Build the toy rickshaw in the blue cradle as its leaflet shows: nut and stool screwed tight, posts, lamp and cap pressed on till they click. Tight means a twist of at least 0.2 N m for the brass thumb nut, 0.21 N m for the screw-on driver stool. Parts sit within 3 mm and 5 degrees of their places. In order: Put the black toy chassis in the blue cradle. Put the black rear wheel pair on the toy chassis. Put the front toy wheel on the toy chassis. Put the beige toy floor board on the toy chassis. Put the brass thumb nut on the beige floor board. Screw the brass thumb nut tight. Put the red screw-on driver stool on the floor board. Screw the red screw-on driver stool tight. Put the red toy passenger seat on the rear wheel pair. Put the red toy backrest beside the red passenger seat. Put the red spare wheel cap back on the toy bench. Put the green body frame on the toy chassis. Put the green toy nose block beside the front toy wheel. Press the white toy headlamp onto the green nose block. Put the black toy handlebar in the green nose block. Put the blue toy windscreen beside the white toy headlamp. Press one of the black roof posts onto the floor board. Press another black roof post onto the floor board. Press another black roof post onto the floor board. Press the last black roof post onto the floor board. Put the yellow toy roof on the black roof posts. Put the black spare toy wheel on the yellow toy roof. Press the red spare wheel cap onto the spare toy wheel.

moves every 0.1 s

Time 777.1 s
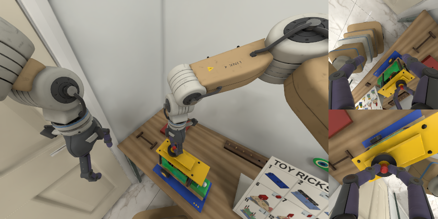C542 R510608311501600499535499406011t500488646i500515646e559515304 L454582288500600500498500600076t500546646i500454647e404496274 E493541

Rt500496500i500504500
R500499499
Ri500502500
Rt500498500i500499500
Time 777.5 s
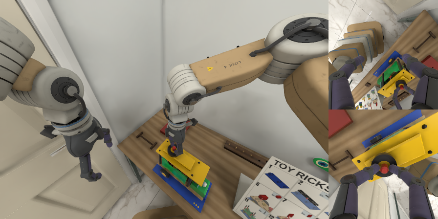C542 R510608311501600499535499406018t500484645i500518646e558515304 L454582288500600500498500600076t500546646i500454647e404496274 E493541

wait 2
R501498498
R501496498
R501493498t500498500
R501490498i500501500
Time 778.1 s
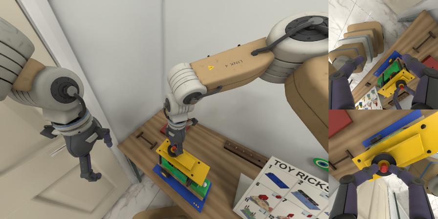C542 R510607310501600499535499406018t500483645i500517646e559514304 L454582288500600500498500600076t500546646i500454647e404496273 E493541

R501488498t500498501
R501489498i500502501
hold
Rt500499500
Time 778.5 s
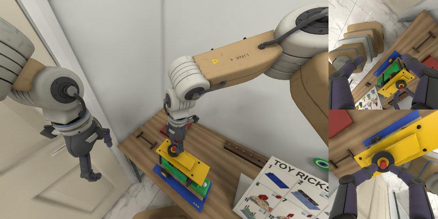C542 R510603310501600499535499406022t500481646i500519647e559512303 L454582288500600500498500600076t500546646i500454647e404496274 E493541

hold
Rt500506500i500495500
R500498499t500505500
Rt500505500i500494500
Rt500505500i500494500
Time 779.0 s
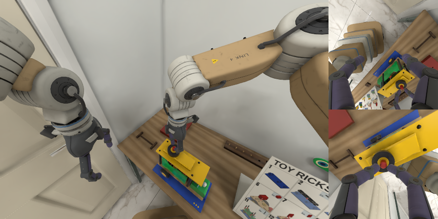C542 R510603310501600499535499406013t500485646i500515647e559512303 L454582288500600500498500600076t500546646i500454647e404496274 E493541

Rt500505500i500495500
Rt500505500i500494500
Rt500505500i500494500
Rt500505500i500494500
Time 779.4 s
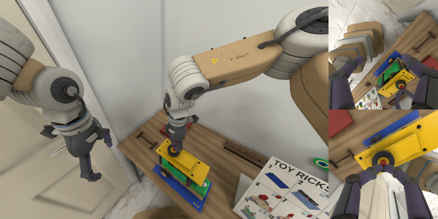C542 R510603310501600499535499406000t500491646i500509647e559512303 L454582288500600500498500600076t500546646i500454647e404496274 E493541

Rt500503499i500496498
Rt500507497i500490496
Rt500510495i500485493
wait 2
R501500499
R501501498
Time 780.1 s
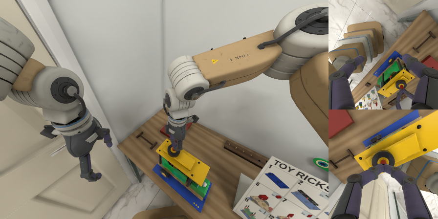C542 R510603310501600499535499406000t500494646i500506646e559512303 L454582288500600500498500600076t500546646i500454647e404496274 E493541

R501502498
R501504499
R501505499
R501499499
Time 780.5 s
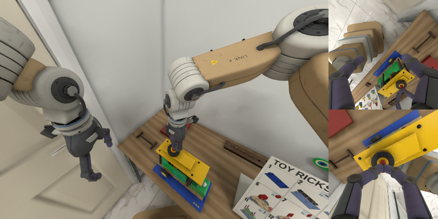C541 R510604310501600499535499406000t500494646i500505646e559512304 L454582288500600500498500600076t500546646i500454647e404496274 E493541

hold
hold
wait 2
R500499499
hold
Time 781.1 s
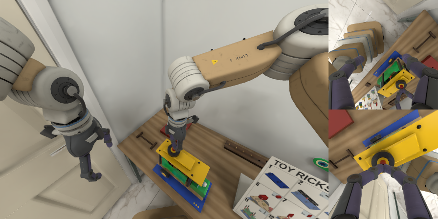C542 R510604310501600499535499406000t500494646i500505646e559512303 L454582288500600500498500600076t500546646i500454647e404496274 E493541

R501497499
R501495499
R501492499
R500489499
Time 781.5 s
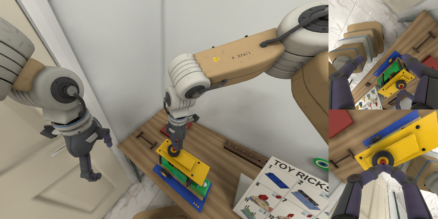C542 R510602310501600499535499406000t500494646i500505647e560511303 L454582288500600500498500600076t500546646i500454647e404496273 E493541

R501483495t500507497i500490495
R502478489t500502499i500497498
R504476479t500486500i500514500
R504476470t500490500i500508500
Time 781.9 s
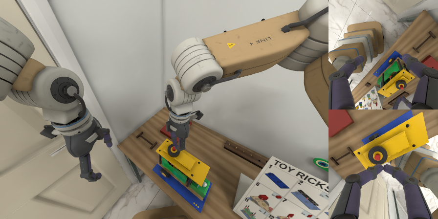C542 R511594304500600500535499406006t500488646i500510646e561506301 L454582288500600500498500600076t500546646i500454647e404496273 E493541

R505477465499500500500t500487500i500514500
R505479464i500506500
R504483470t500488500i500514500
R503488479t500481500i500520500
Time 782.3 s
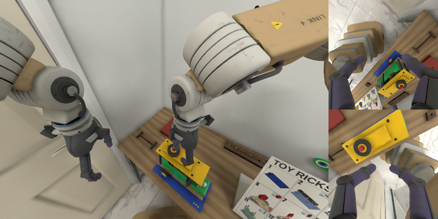C541 R512586292500600500535499406032t500475646i500523646e564501298 L454582288500600500498500600076t500546646i500454647e404496274 E493541

R502493489t500484500
R501497495
hold
hold
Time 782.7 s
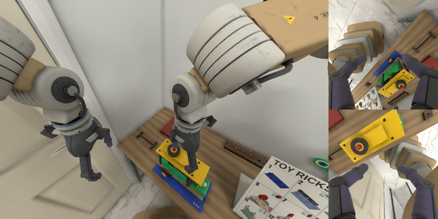C542 R512585290500600499535499406059t500462646i500538646e564500297 L454582288500600500498500600076t500546646i500454647e404496274 E493541

hold
hold
hold
hold
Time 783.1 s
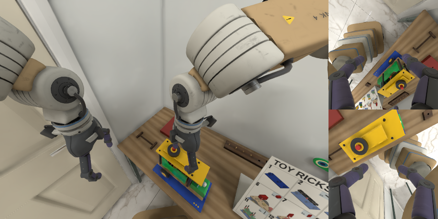C542 R512585290500600499535499406060t500462646i500538646e564500297 L454582288500600500498500600076t500546646i500454647e404496274 E493541

hold
hold
hold
hold
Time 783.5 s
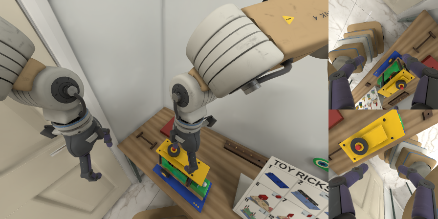C542 R512585290500600499535499406060t500462646i500538646e564500297 L454582288500600500498500600076t500546646i500454647e404496274 E493541

done
